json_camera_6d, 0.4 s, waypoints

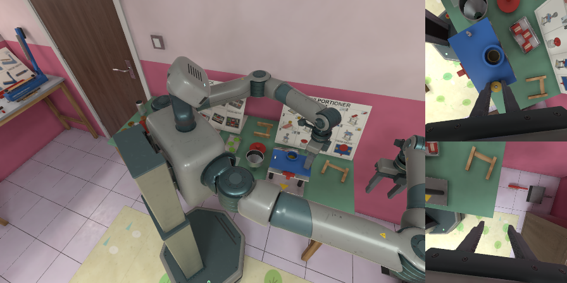R 649 197 840, 7 68 73, 93 22 -29, 63. L 426 98 959, 7 69 73, 63 -59 50, 27. Base. Camera 987, -7 -68 -73
{"right": {"position": [0.649, 0.197, 0.840], "rotation": [0.358, -0.698, 0.620, 0.931, 0.219, -0.291], "gripper": 0.063}, "left": {"position": [0.426, 0.098, 0.959], "rotation": [-0.775, -0.422, 0.470, 0.628, -0.594, 0.503], "gripper": 0.027}, "base": [0.000, 0.000, 0.000]}

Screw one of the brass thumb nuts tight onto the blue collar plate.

{"right": {"position": [0.649, 0.197, 0.840], "rotation": [0.358, -0.698, 0.620, 0.931, 0.219, -0.291], "gripper": 0.063}, "left": {"position": [0.426, 0.098, 0.959], "rotation": [-0.880, -0.302, 0.366, 0.469, -0.668, 0.578], "gripper": 0.039}, "base": [0.000, 0.000, 0.000]}
